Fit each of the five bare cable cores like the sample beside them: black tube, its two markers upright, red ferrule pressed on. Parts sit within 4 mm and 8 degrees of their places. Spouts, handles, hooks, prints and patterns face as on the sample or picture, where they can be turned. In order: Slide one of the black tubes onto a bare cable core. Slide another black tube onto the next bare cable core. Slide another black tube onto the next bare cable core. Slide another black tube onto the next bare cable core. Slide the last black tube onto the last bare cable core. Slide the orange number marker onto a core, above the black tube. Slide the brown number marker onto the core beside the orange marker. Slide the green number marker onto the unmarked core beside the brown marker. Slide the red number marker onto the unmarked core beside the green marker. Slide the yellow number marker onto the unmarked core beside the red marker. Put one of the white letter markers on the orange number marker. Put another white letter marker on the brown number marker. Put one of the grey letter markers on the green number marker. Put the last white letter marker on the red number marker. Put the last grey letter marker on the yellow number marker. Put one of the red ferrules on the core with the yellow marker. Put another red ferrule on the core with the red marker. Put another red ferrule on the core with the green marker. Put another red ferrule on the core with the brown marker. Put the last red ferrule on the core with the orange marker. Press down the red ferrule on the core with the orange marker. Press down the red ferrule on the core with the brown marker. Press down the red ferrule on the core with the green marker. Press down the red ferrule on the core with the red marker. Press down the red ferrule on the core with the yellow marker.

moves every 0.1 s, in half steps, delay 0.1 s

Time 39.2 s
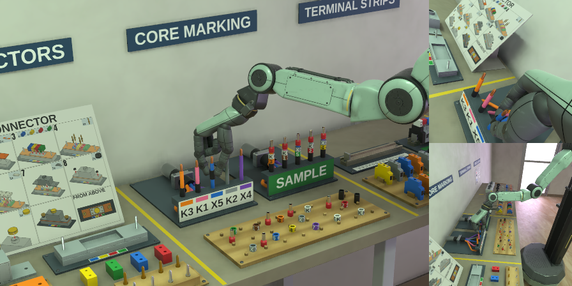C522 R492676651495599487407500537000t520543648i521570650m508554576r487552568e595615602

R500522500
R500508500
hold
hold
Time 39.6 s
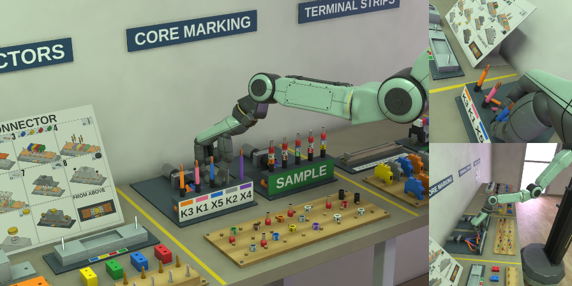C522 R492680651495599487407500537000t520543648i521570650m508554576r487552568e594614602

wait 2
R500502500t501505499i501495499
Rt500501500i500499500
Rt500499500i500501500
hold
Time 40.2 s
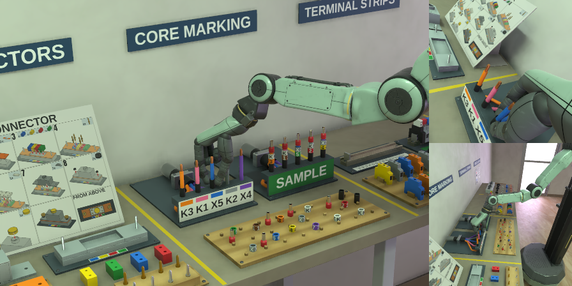C522 R492681651495599487407500537001t520542649i521571650m508554576r487552568e594614602

R500492500t500499500i500501500
R500478500t500499500i500501500
R500458500t500495500i499505500m500500501r500500501
R502440499t500494500m500500502r500498505
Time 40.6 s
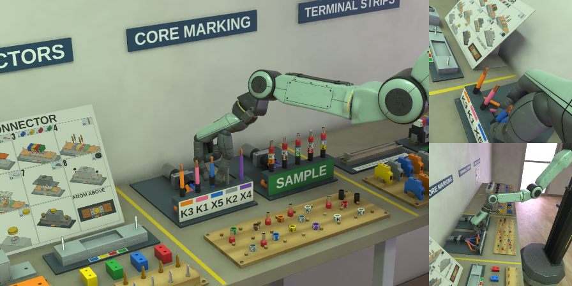C522 R492677651495599487407500537004t519540649i521573650m508554576r487552568e594615602

R503428501m500499509r500497508
R506426501m500499506r500497508
R525442503i500501500m500497506r500499506
R554466506500498500500m500498505r500500504
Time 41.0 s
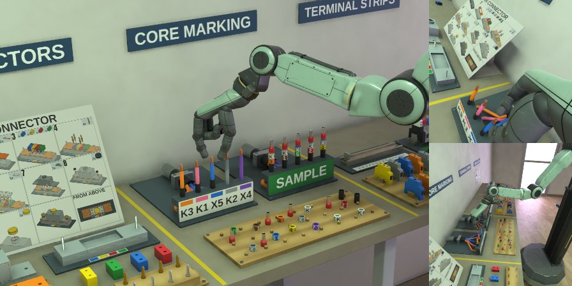C522 R493662651494599488407499537011t519535648i520577650m508552583r487549576e595615601

R579486509500496500500
R597498512497494499500
R605508512497494499500m500501502r500500501
R603516513499494498500
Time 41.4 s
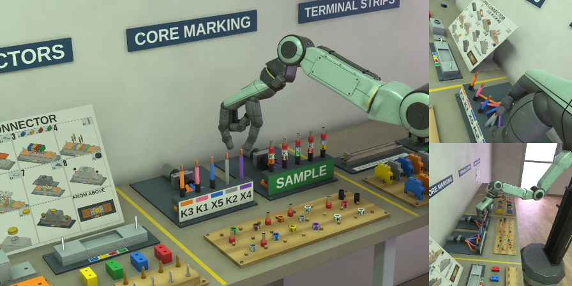C522 R511659653494599487406499535010t519535648i521578650m508550587r487549579e606622599

R602522511499492498500
R602524511499492498500m500501501
R602528511499494498500m500501501
R600532512499494498500
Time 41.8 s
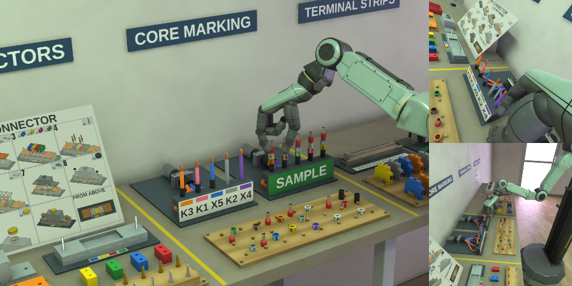C522 R533663655495599487405499530011t519535648i521578650m508551589r487549580e619628596

R597536512499494498500
R597540512499494498500
R595546511499494498500
R589552510499494498500
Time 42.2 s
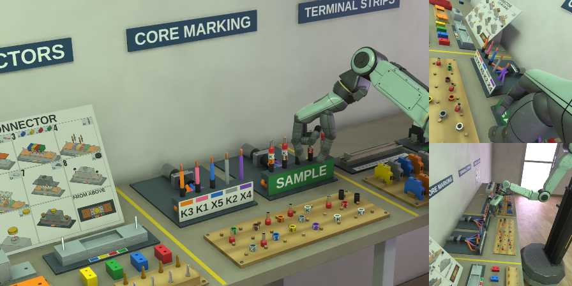C522 R555672658496599487403499526011t519535648i521578650m508552589r487549580e630632591

R579562509499494498500
R564568507
R538570504501498497500
R514562503
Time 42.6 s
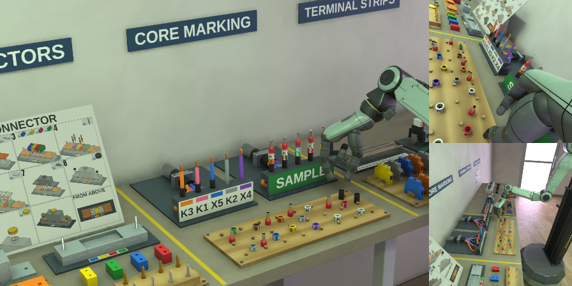C522 R571685660496599486403500523011t519535648i521578650m508552589r487549580e637634587

R503544501
R500526500
R500512500
hold
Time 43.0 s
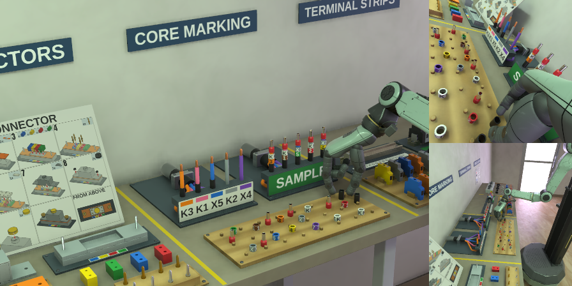C522 R572694660497599486402500522011t519535648i521578650m508552589r487549580e637634587

hold
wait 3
R499498498
hold
hold
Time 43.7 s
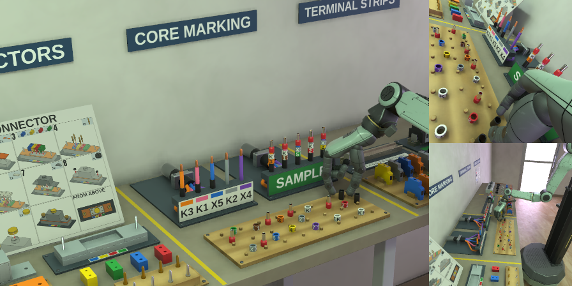C522 R572694660497599486403500522011t519535648i521578650m508552589r487549580e637634587

hold
R500502500t500503500i500496500
R502502499t500504500i500494500
Rt500504500
Rt500504500i501494500
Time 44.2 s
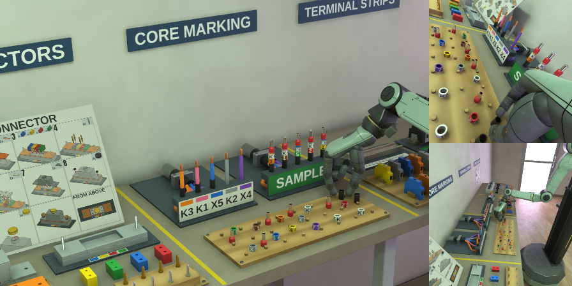C522 R572694660497599486403500522006t519538649i521574650m508552589r487549580e637634586

Rt500504500i501495500
Rt500504500
R500490500t500501500
R500478500t501504499i501494498m500500499r500500499
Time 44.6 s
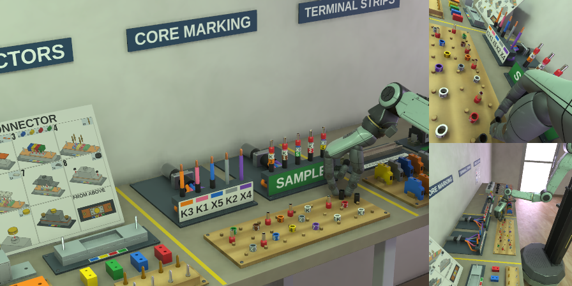C522 R572694660497599486403500522002t519540649i522570651m508552589r487549580e637634586

R497456499t501508497i501490496m500500496r500500496
R493436500t501510497i501490496
R478420499t501511497i501490497m500500496r500500496
R460410500m500500496r500500497
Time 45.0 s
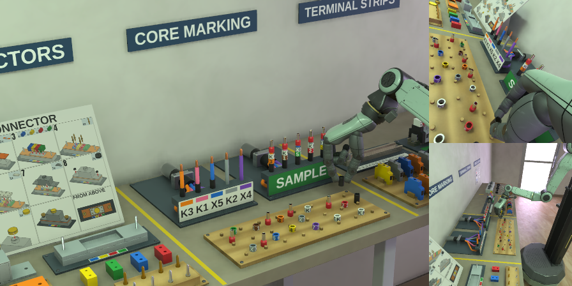C522 R571683660497599487403500522001t519541648i522568650m508552586r487549576e637634586

R440414498m500500496r500500497
R424426496t502510497m500500496r500500497
R412438496m500500496r500501497
R405448496
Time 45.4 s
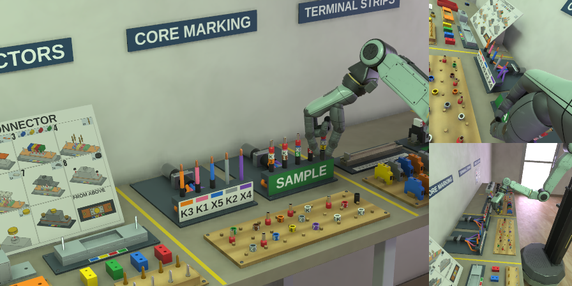C522 R557665659497599487403501522000t519541648i522569650m508552581r487549572e631632592

R398460496m500500496r500501497
R395470495
R394478494m500501498r500501497
R392486495
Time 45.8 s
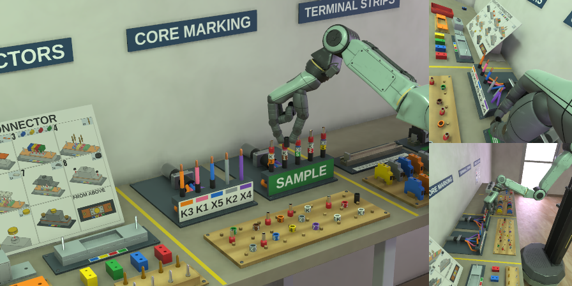C522 R534657658498599486402501522000t519541648i522569650m508552577r487550569e619627600

R392494495
R395502495
R408508497
R425510498
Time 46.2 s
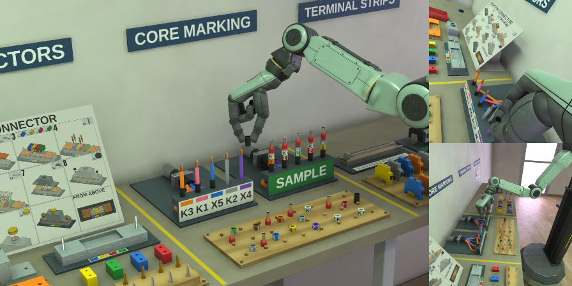C522 R511656656498599486402501522001t519541648i522569650m508553576r487551567e605619605

R448510497
R471508499
R488506500
hold
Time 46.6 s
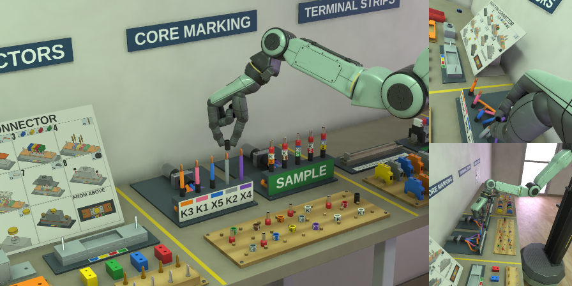C522 R500658656498599486402501522001t519541648i522569650m508553576r487551567e597614607

R503502501501500502500
hold
R500502500
R498508501
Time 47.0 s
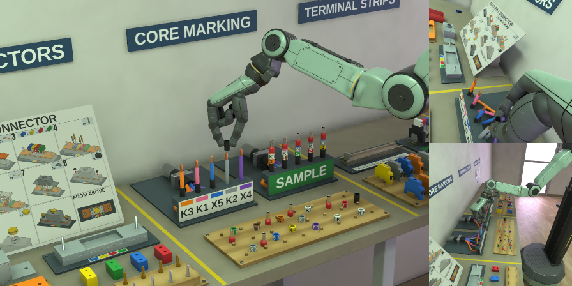C522 R500658656497599487402500522001t519541648i522569650m508553576r487551567e598614607

R498518501
R498532501
R500544500
R500556500
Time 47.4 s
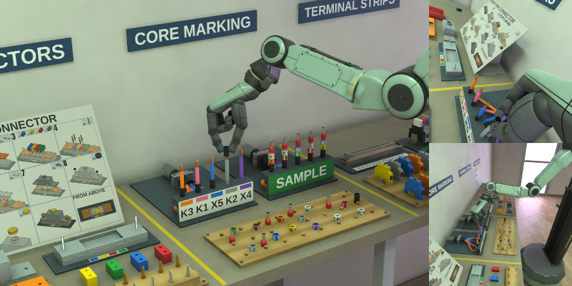C522 R500663656497599486402500522001t519541648i522569650m508553576r487551567e597614607

R500560500
R500558500
R500554500
R500538500
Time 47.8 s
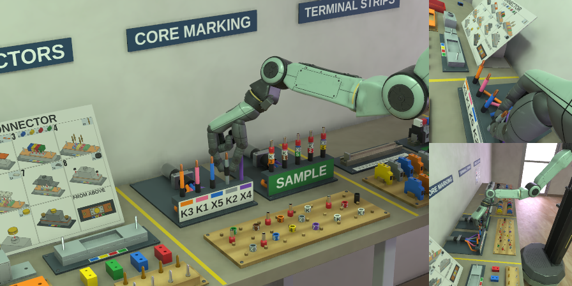C522 R500676656497599486402500522001t519541648i522569650m508553576r487551567e598614607

R500522500
hold
hold
R500500500
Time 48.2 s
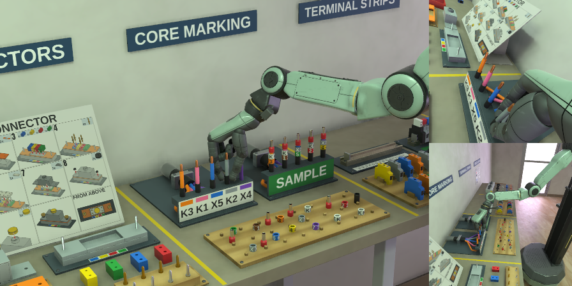C522 R500680656497599486402500522001t519541648i522569650m508553576r487551567e597614607

hold
Rt502508498i501493498r500501500
Rt501503499i501498499r500501500
R500502500t500499500i500501500r500499500
Rr500499500
